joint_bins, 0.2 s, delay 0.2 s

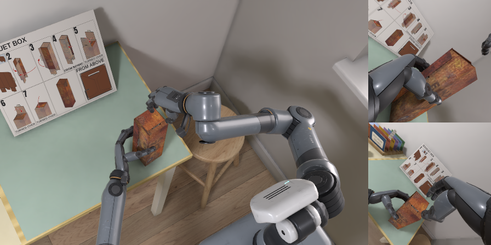R joints 50 42 -44 128 37 -91 54, 530 -19 329, 10 2 -100, 93 34 10, 41, tips 17 18 124, 26 75 124, 6 76 125, -15 76 121. L joints 4 34 -29 105 116 -10 4, 549 24 154, 17 -99 -1, -99 -17 -2, 74, tips 17 2 125, 27 -88 126, 6 -87 125, -16 -87 121. Torso joints 763. Base. Camera 35 371 1482, 33 -33 -88, -50 -85 13

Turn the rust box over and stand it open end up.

116 145 154 120 161 138 89 106 128 128 128 128 128 128 128 128 128 128 128 128 139 146 113 138 119 147 125 156 128 128 128 128 128 128 128 128 128 128 128 128 128 128 128 128
